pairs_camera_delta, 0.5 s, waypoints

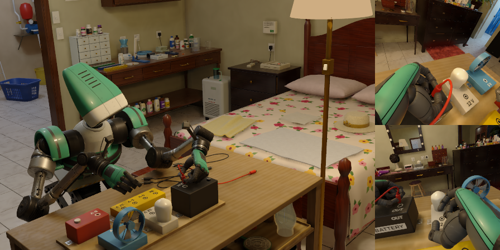R -165 215 1619, 80 53 27, 32 0 -95, 12, tips 17 28 106, 18 66 108, 6 43 74, -10 40 66, -21 39 60. L -19 203 1627, -63 76 -15, -51 -25 83, 2, tips 17 -34 106, 18 -58 108, 6 -45 63, -10 -43 55, -22 -42 50. Camera 815, -5 -95 -31

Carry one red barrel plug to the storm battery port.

R: position x=+0 y=+0 z=+0 grip=+1 thumb thumb_x=+0 thumb_y=-1 thumb_z=+0 index index_x=+0 index_y=+0 index_z=+0 middle middle_x=+0 middle_y=+0 middle_z=+0 ring ring_x=+0 ring_y=+0 ring_z=+0 little little_x=+1 little_y=+0 little_z=-1 | L: position x=-1 y=+4 z=+0 grip=-2 thumb thumb_x=+2 thumb_y=-9 thumb_z=-4 index index_x=+2 index_y=+9 index_z=-6 middle middle_x=+0 middle_y=+1 middle_z=+0 ring ring_x=+0 ring_y=+0 ring_z=+0 little little_x=+0 little_y=+0 little_z=+0
